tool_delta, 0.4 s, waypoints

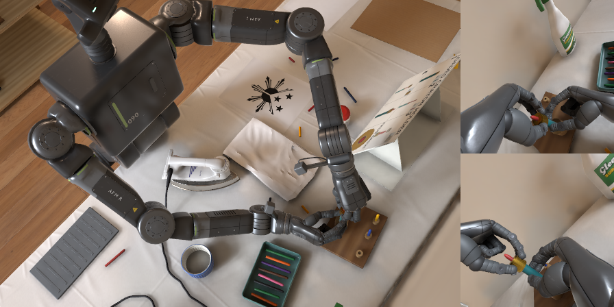R 137 1190 452, 91 0 42, 42 0 -91, 8, tips 16 34 124, 24 58 125, 10 57 125, -10 43 56, -22 42 51. L 144 1144 455, 0 100 0, -38 -1 93, 14, tips 17 -31 124, 24 -58 125, 6 -61 125, -10 -43 56, -22 -42 51. Base. Camera 1270, -12 86 49, 99 14 0

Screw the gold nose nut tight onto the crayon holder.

R501499501500500500492t504533484i496484493m496483491r500500500l501500500 L500500500501500511486t500478492i498510497m500510497r500500500l501501501 B500500500
